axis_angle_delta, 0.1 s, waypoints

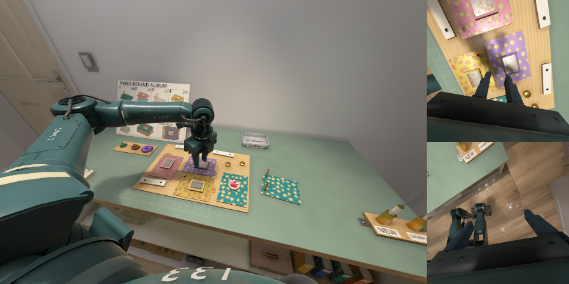R 304 -373 251, 0 0 -100, 0 -100 0, 110. L 427 277 74, 2 12 -99, 97 -23 0, 31. Base. Head 29 36. Camera 106 42 450, 71 39 -59, 49 -87 0

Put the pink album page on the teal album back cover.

right position: 0.0 0.0 0.0; rotation: -0.97 0.16 -0.16 0.1
left position: -2.0 9.2 -0.7; rotation: -0.22 0.03 0.98 17.4
base: 0.0 -0.1 0.0
head: -0.6 0.0
